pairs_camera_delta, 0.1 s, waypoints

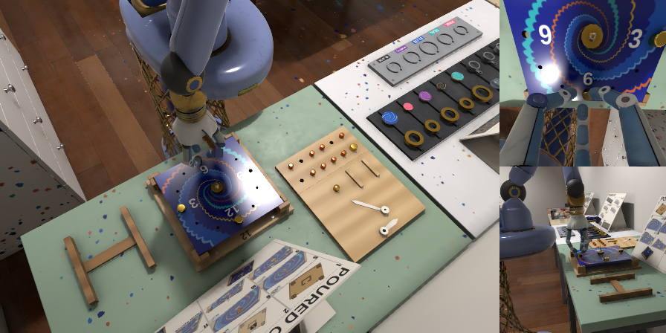R -115 -30 762, -1 51 86, -100 8 -6, 22, tips 0 -19 146, 16 10 146, -17 10 146. Base. Camera 715, 1 -50 -86

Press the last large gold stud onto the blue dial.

position x=+22 y=-7 z=-6 rotation rx=+0.4 ry=+0.4 rz=+0.1 grip=+3 thumb thumb_x=+0 thumb_y=-2 thumb_z=+0 index index_x=+1 index_y=+0 index_z=+0 middle middle_x=+0 middle_y=+0 middle_z=+0 | base forward=+0 left=+1 turn_left=+0.0
